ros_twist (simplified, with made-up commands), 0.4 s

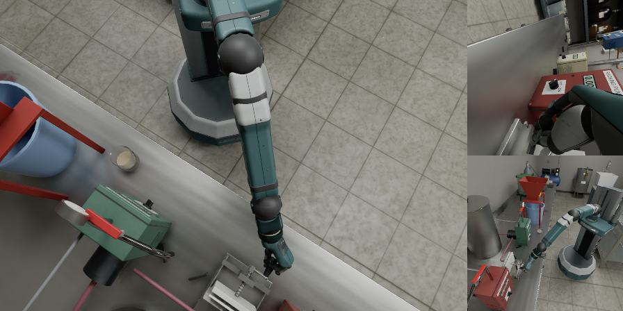R 868 -11 715, 38 -44 -81, 80 59 6, 0, tips 16 41 123, 22 53 123, 5 40 70. Camera 758 -92 1637, -25 6 -97, 22 98 0

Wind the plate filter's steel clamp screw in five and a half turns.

twist: {linear: {x: -0.113, y: -0.120, z: -0.004}, angular: {x: -0.16, y: 0.13, z: -0.03}}
gripper: {position: 0.000}
thumb: {thumb_x: -0.005, thumb_y: -0.027, thumb_z: 0.013}
index: {index_x: 0.000, index_y: 0.000, index_z: 0.000}
middle: {middle_x: 0.000, middle_y: -0.005, middle_z: -0.002}
